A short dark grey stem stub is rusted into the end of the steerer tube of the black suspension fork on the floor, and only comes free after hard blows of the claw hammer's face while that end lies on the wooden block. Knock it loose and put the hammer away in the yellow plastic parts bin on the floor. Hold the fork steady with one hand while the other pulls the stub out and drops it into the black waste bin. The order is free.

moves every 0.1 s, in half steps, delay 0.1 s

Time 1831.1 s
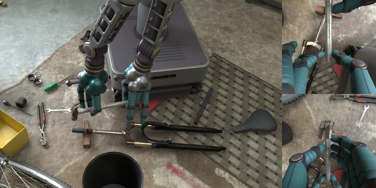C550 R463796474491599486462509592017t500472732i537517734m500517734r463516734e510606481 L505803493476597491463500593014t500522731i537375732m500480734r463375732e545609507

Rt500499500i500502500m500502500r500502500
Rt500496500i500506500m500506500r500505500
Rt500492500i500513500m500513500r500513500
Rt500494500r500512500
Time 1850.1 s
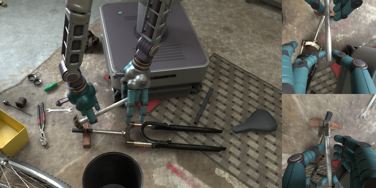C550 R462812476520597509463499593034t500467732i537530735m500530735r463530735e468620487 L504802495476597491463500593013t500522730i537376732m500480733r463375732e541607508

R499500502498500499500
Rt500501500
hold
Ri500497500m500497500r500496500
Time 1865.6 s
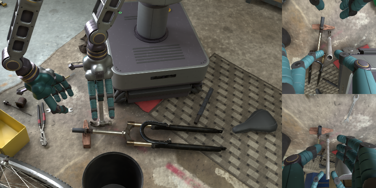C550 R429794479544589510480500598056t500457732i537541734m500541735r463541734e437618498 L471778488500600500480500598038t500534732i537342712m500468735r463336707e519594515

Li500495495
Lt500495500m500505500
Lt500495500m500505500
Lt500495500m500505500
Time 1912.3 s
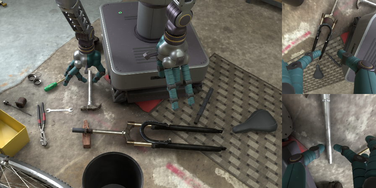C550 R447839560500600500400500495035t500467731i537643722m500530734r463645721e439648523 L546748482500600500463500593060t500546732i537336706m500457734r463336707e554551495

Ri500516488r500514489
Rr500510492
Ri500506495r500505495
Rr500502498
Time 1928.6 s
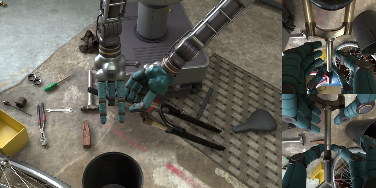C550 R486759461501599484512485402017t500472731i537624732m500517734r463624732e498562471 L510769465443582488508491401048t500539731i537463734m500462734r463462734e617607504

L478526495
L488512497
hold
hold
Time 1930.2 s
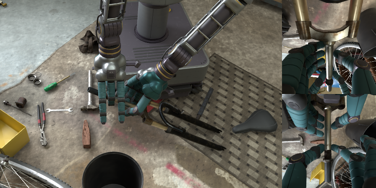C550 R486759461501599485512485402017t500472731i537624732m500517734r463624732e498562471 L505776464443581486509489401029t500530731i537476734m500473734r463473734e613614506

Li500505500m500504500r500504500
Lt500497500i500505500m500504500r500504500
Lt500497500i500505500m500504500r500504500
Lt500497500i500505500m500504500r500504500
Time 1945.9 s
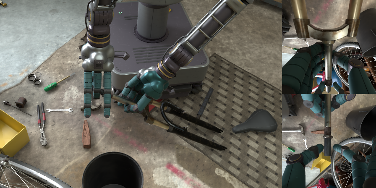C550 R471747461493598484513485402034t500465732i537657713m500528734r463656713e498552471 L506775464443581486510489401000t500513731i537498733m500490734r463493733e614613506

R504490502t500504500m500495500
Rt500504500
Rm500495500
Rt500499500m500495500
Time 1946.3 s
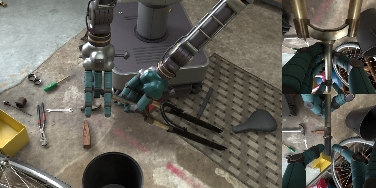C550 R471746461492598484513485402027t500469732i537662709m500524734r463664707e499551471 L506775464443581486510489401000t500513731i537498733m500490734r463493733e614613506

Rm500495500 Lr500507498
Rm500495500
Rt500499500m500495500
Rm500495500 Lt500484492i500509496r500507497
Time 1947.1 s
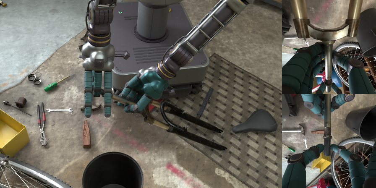C550 R471746461493598484513485402019t500469732i537661710m500516734r463662708e499551471 L506775464443581486510489401000t500513731i537498733m500490734r463493734e614614506

Rt500519493i500490507m500473487r500490508
R501494503i500491506r500490507
Ri500493505r500489507
Ri500490506r500489507
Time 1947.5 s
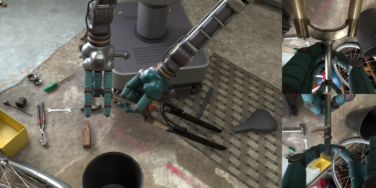C550 R471746461492598484513485402017t500470731i537646721m500516734r463650718e499552471 L506775464443581486510489401000t500513731i537498733m500490734r463493734e614614506

Rr500489507
Rt500509497i500497501m500486494r500497502
Rt500499500i500507496m500499500r500506496
Rm500501500
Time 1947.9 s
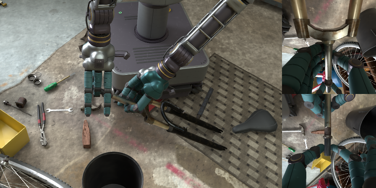C550 R471746461492598484513485402017t500470731i537637727m500516734r463637726e499552471 L506775464443581486510489401000t500513731i537498733m500490734r463493734e614614506

Rt500498500m500501500
Rt500498500m500501500
Rt500497500m500502499
Rt500497500m500503499
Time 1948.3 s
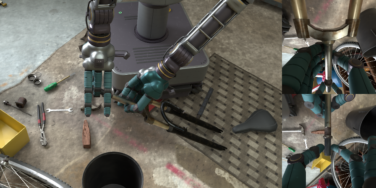C550 R471746461492598484513485402024t500467731i537645722m500519734r463645721e499551471 L506775464443581486510489401000t500513731i537498733m500490734r463493734e614614506

Rt500499500
Rt500501500i500501499r500502499 Lr500508496
Rt500502500i500510493m500507501r500510493
Rt500503500i500512491r500513491 Li500508496
R502494501i500514489r500514490 Lr500507497
Rt500504500i500512490m500495500r500511491
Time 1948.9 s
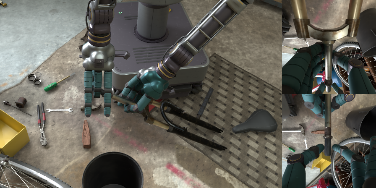C550 R471746461493598484513485402030t500467731i537652717m500526734r463653715e499551471 L506775464443581486509489401000t500513731i537498733m500490734r463493733e614614506

Rt500504500m500495500
Rt500499500m500495500
Rm500495500
Rm500495500
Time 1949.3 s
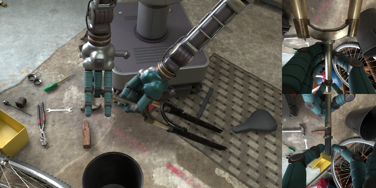C550 R472746462492598484513485402024t500470732i537663708m500522735r463659711e499551471 L506775464443581486509489401000t500513731i537498733m500490734r463493733e614614506

Rm500495500
Rm500495500
Rt500503499m500495498r500505495
Rt500510497i500497503m500485494r500501499
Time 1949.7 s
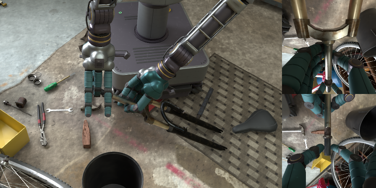C550 R472746461493598484513485402022t500467732i537663707m500518735r463659712e499551471 L506775464443581486509489401000t500513731i537498733m500490734r463493733e614614506

Rt500517494i500492507m500476488r500496503
Rt500519493i500487510m500473487r500492506
Rt500519494i500488509m500473487r500491507
Rt500518494i500490508r500494504
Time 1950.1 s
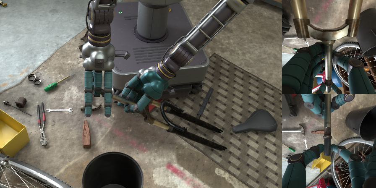C550 R472746461493598484513485402018t500470731i537656714m500516734r463650718e499551471 L506775464443581486509489401000t500513731i537498733m500490734r463493733e614614506

Ri500489507r500498502
Ri500489507r500498501
hold
R499494502i500491505r500499501
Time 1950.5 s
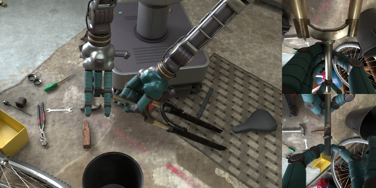C550 R472746461492598484513485402017t500470731i537641724m500516734r463642724e499551471 L506775464443581486509489401000t500513731i537498733m500490734r463493733e614614506

R497492503i500491505r500495503
R495492502
R495492502i500494503r500498501
R495492502i500495502r500498501
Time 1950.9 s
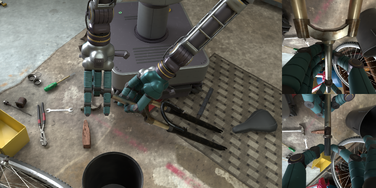C550 R471746461492598484513485402017t500470731i537632729m500516734r463638727e499551471 L506775464443581486509489401000t500513731i537498733m500490734r463493733e614614506

R495490502
R493490501i500496501r500497501
R495492502
R495492502i500498501r500497502
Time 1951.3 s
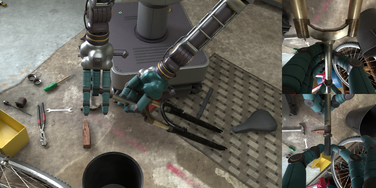C550 R470745461493598484513485402017t500470731i537626731m500516734r463636728e497550471 L506775464443581486509489401000t500513731i537498733m500490734r463493733e614614506

Rr500495503
hold
Rr500499500
Rr500500499
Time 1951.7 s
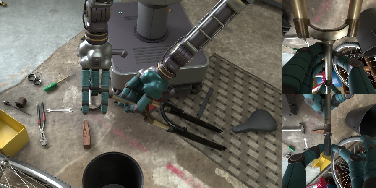C550 R469744461493598484513485402017t500470731i537625732m500516734r463631730e496550471 L506775464443581486509489401000t500513731i537498733m500490734r463493733e614614506

Rr500499500
Rr500497501
Rr500495502
hold
R497494501r500496502
R493490501
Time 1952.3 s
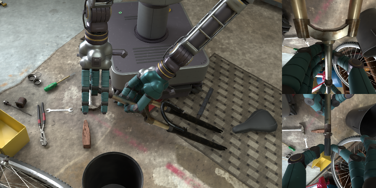C550 R469744461492598484513485402017t500470731i537625732m500516734r463626731e497550471 L506775464443581486509489401000t500513731i537498733m500490734r463493733e614614506

R487486501
R482484501
R478482502
R474480500
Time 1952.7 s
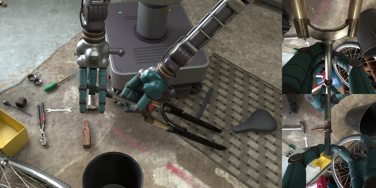C550 R466743461492598484513485402017t500470731i537625732m500516734r463625733e494548471 L506775464443581486509489401000t500513731i537498733m500490734r463493733e614614506

R474478500 Lr500508496
R472478499
R474480500
R474480500
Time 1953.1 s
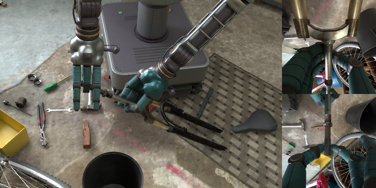C550 R460739461492598484513485402017t500470731i537625732m500516734r463624733e489545471 L506775464443581486510489401000t500513731i537498733m500490734r463493733e614614506

R474480500
R473480502
R476480501
R478480502
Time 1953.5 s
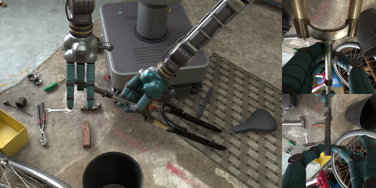C550 R455736461493598484513485402017t500470731i537625732m500516734r463624733e482542472 L506775464443581486509489401000t500513731i537498733m500490734r463494733e614614506

R478482502
R480484501 Lr500507497
R483484499
R485486500
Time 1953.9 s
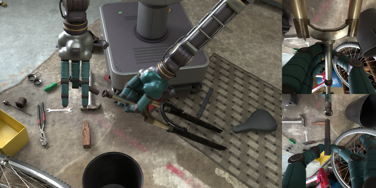C550 R450734461492598484513485402017t500470731i537625732m500516734r463624733e478539473 L506775464443581486509489401000t500513731i537498733m500490734r463494733e614613506

R487488501
R489488500
R493488501
hold
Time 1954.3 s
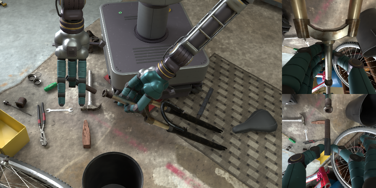C550 R448732461492598484513485402017t500470731i537625732m500516734r463624733e475537474 L506775464443581486509489401000t500513731i537498733m500490734r463494733e614614506

R500494500
hold
hold
R506494481
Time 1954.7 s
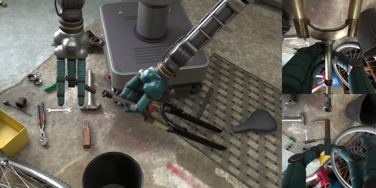C550 R447732461492598484513485402017t500470731i537625732m500516734r463624733e474537474 L506775464443581486509489401000t500513731i537498733m500490734r463494733e614614506

R514494456
R520494430
R524496421
R526496416
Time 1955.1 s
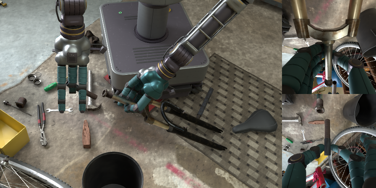C550 R450732451492598484513485402017t500470731i537624732m500516734r463624733e474536474 L506775464443581486509489401000t500513731i537498733m500490734r463494733e614613506

R528500416498498499500
R531504418496496500500
R536508422494494500500
R544512425492492499500
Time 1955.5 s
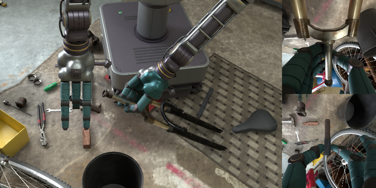C550 R456734434493599485514486402017t500470731i537624732m500516734r463624733e473539473 L506775464443581486510489401000t500513731i537498733m500490734r463494733e614613506

R542518429490492498500
R546522430490490498500
R547522428490490498500
R548522429489490500500
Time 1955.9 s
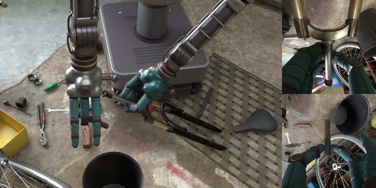C550 R465738418494598481520482404017t500470731i537624732m500516734r463624733e475546472 L506775464443581486510489401000t500513731i537498733m500490734r463494733e614613506

R550522430489488500500
R550522430489488500500
R546522430490490498500
R545528432490490498500
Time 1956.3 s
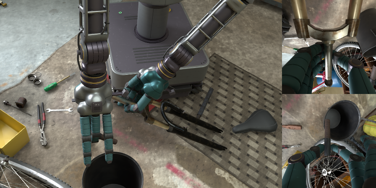C550 R475744404496597476527478406017t500470731i537624732m500516734r463624733e479556471 L506775464443581486510489401000t500513731i537498733m500490734r463494733e614613506

R540534434490492498500
R533542440492494499500
R526548446492496499500t500518493m500474488
R519548454e493596512
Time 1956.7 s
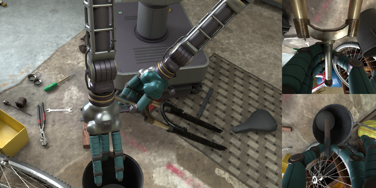C550 R483753390498597474531476408017t500470731i537624732m500516734r463624733e479570471 L506775464443581486510489401000t500513731i537498733m500490734r463494733e614613506

R515546463
R510534471
R508524480
R505510489
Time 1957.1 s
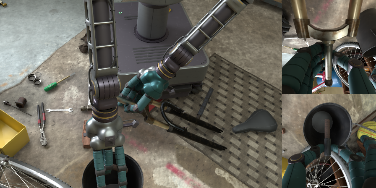C550 R485762383498596473532475408017t500470731i537624732m500516734r463624733e478588474 L506775464443581486510489401000t500513731i537498733m500490734r463494733e614613505

hold
hold
hold
hold
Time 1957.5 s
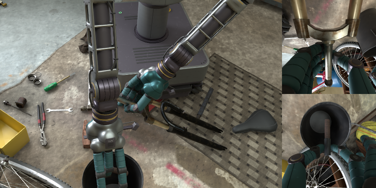C550 R486763382498596471532473409017t500470731i537624732m500516734r463624733e479591474 L506775464443581486509489401000t500513731i537498733m500490734r463494733e614613506

hold
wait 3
Rt500509497m500487495
Rt500499500m500499500
Rm500501500
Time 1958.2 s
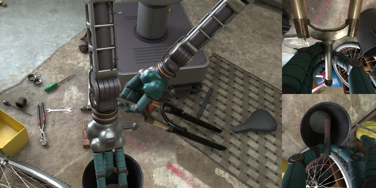C550 R486763382498596471532473409018t500470731i537624732m500516734r463624733e479591474 L506775464443581486509489401000t500513731i537498733m500490734r463494733e614613506

Rt500498500m500501500
Rm500501499
Rt500497500i500503499m500503500r500503499
Rt500491500i500521489m500515500r500521489
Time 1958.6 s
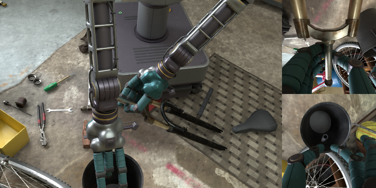C550 R486763382499596471532473409021t500468731i537624732m500518734r463624733e479590474 L506775464443581486509489401000t500513731i537498733m500490734r463494733e614613506

Rt500489500i500525486m500517500r500522488
Rt500492500i500522487m500514500r500522487
Rt500498500i500518487r500517488
Rt500502500i500515488r500514489
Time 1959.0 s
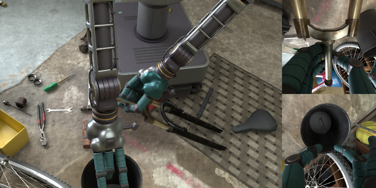C550 R486763382499596471532473409046t500459731i537648720m500533734r463646721e479590474 L506775464443581486509489401000t500513731i537498733m500490734r463494733e614613506

Rt500503500i500511490
Ri500507494r500506494
Rr500506494
hold
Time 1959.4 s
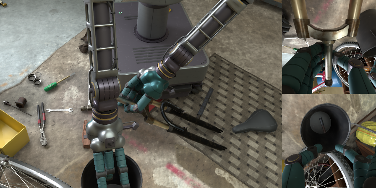C550 R486763382499596471532473409047t500461731i537662708m500535734r463656714e479590474 L506775464443581486509489401000t500513731i537498733m500490734r463494733e614613506

Rr500512490
hold
Rr500510491
Rr500503497
